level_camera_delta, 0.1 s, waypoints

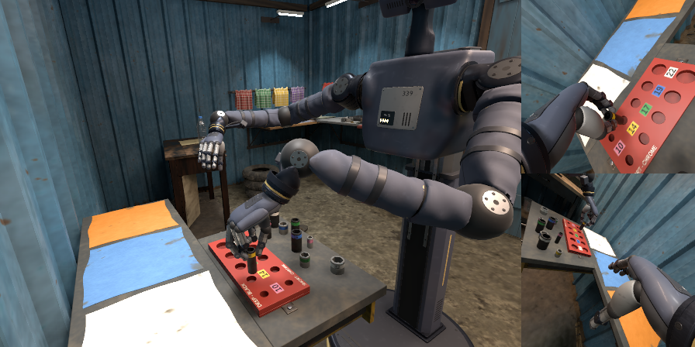R -171 256 948, -3 94 -34, -8 -34 -94, 96, tips 15 -12 123, 21 106 124, 4 106 125, -13 107 122, -28 104 102. L -38 321 502, 1 100 0, 100 -1 9, 11, tips 15 -32 124, 24 -58 125, 6 -59 125, -10 -43 56, -22 -42 51. Base. Camera 1207, -2 29 96, 100 5 0

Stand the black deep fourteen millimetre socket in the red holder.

R500500500t500500500i500500500r500500500l500500500 L497511500500500501489t502484495i498508497m500508496r500500500l501500500 B500500501
